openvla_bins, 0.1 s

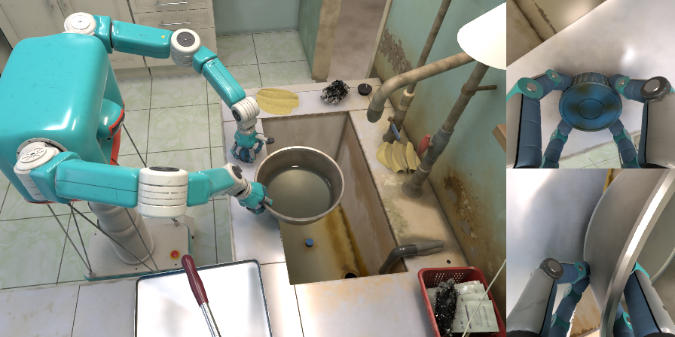R 35 107 1192, 50 37 79, 81 12 -57, 1, tips 0 -7 120, 8 0 120, 0 7 120, -10 0 121. L -20 -54 1383, 2 60 80, 37 74 -57, 55, tips 0 34 123, 34 0 123, 0 -35 123, -34 0 123. Camera 1083, -1 -61 -79

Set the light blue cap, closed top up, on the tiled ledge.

128 128 128 128 128 128 0 128 128 128 128 128 128 128 128 128 128 128 128 128 128 128 128 128 128 118 128 129 128 129 128 128 128 127 128 127 128 128
